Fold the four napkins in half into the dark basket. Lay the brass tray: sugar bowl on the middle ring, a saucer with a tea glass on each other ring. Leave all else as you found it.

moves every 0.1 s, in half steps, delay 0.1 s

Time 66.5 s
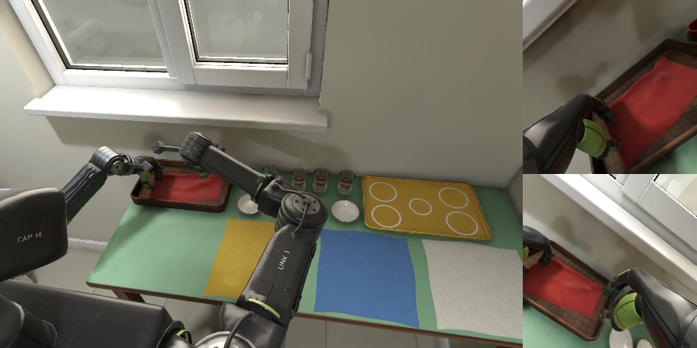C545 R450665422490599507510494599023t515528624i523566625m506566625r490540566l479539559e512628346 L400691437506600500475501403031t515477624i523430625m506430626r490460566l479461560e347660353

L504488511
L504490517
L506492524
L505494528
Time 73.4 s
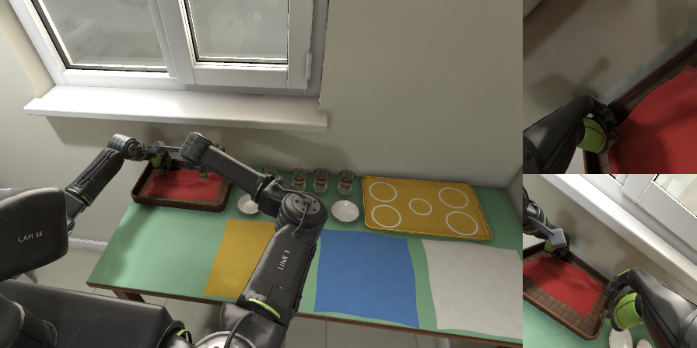C545 R450665422490599507510494599023t515528624i523566625m506566625r490540566l479539559e512628346 L404695457506600500474502403011t515467624i523439626m506443624r490459562l478460556e364652364

Lm500492501r500500502
Lr500500502l500500501
Lm500498501r500500502
Lm500500501
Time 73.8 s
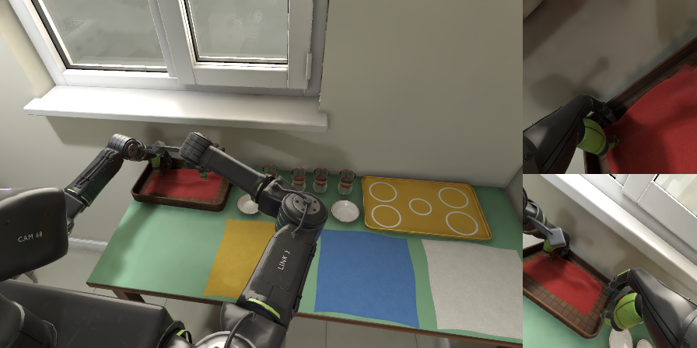C545 R450665422490599507510494599023t515528624i523566625m506566625r490540566l479539559e512628346 L404695457506600500475502403022t515470625i523436626m507431625r490459564l478460558e363652363

Lm500503500r500501501l501501501
L501492496m500505500r500501501
L501484496
L500476494m500503500
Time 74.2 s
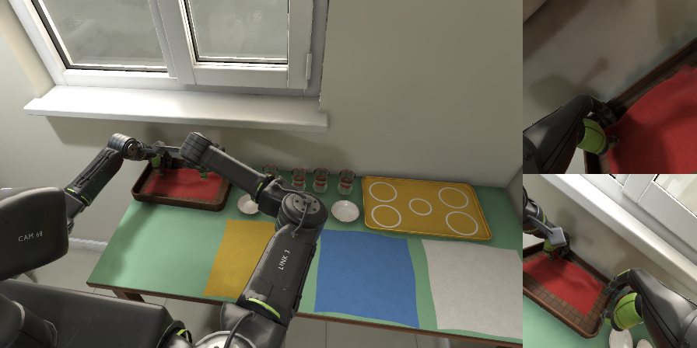C545 R450665422490599507510495599023t515528624i523566625m506566625r490540566l479539559e512628346 L404694457506600500474501403020t515470625i523436626m507434626r490460566l479461559e363652363

L500470494
L499466492e489488506
L498466490
L496466486
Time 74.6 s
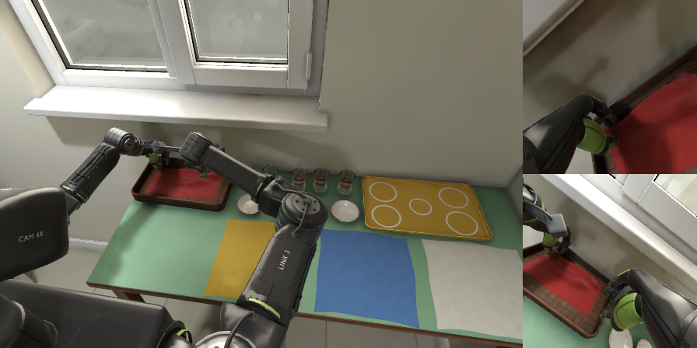C545 R450666422490599507510495599023t515528624i523566625m506566625r490540566l479539559e512628346 L404688456506600500474502403019t515470625i523436626m507436626r490460566l479461559e361651364

L498466485500500497500
L494468479
L490470475500500497500
L490470472500500494500
